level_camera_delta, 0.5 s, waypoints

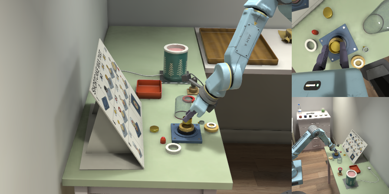R 156 708 1266, -55 81 19, 33 0 94, 30. Camera 782, 1 46 89, 100 -1 0

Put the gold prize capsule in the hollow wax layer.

R499509498500500500498
